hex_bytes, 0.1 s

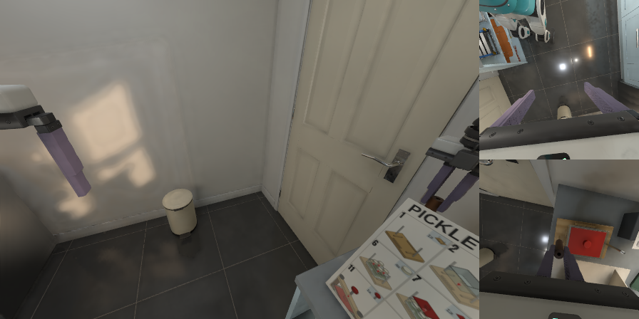R 519 321 324, 0 100 1, 40 1 -92, 22. L -346 192 212, 0 100 0, -97 0 -26, 128. Base. Camera 524, 0 50 86, 100 0 0

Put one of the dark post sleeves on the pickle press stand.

8047FF8A7800800800E02800800800800800800000800800800
